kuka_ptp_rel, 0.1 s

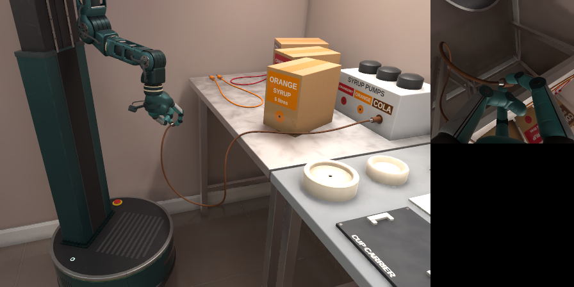R joints 21 -12 93 -7 -79 -90, 314 -18 809, 21 50 -84, 26 80 54, 24, tips 0 30 106, 14 8 150, -13 8 150. Torso joints 821. Base. Camera 697 -1056 1290, -19 87 -45, 98 22 0

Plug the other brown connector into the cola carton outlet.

PTP_REL {A1 1.07, A2 0.40, A3 1.34, A4 0.42, A5 -2.01, A6 2.68}
GRIP(9.1)
